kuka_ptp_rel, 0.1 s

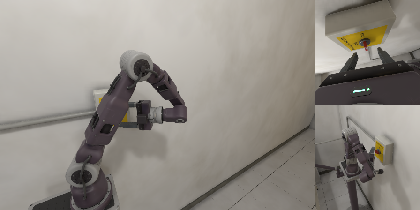R joints 15 26 21 112 45 113 127, 240 129 1210, -79 61 -7, 6 -5 -100, 72. Camera 154 -378 1428, 45 83 -34, 88 -48 0

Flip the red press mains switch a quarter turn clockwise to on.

PTP_REL {A1 2.23, A2 -2.32, A3 -1.46, A4 -0.14, A5 -1.99, A6 0.07, A7 -1.12}
GRIP(110.0)
